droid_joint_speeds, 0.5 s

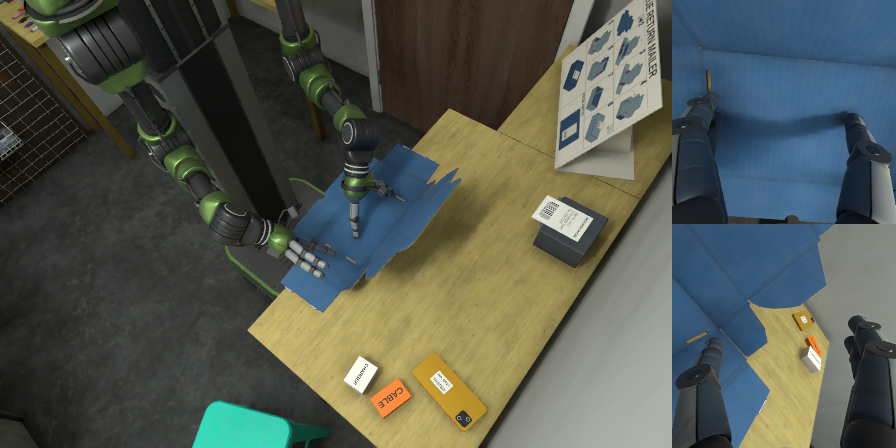R joints 13 -19 121 39 -81 -6, 504 -186 945, 92 26 -31, 40 -51 76, 126, tips 0 -75 145, 12 74 147, -12 74 147. L joints -23 -5 107 30 -73 108, 468 23 841, 28 4 -96, 4 -100 -3, 126, tips 0 76 145, 12 -74 147, -12 -74 147. Torso joints 659. Base. Camera 931 -439 1913, -42 30 -86, 75 64 -14

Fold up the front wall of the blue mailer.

[-0.19, 0.02, 0.12, 0.15, 0.04, 1.75, 0.00, 0.000, 0.000, 0.000, 0.000, 0.000, 0.000, 0.000, 0.000, 0.000, 0.00, 0.00, -0.01, 0.00, 0.01, 0.00, 0.00, 0.000, 0.000, 0.000, 0.000, 0.000, 0.000, 0.000, 0.000, 0.000, 0.000, 0.000, 0.000, 0.000]
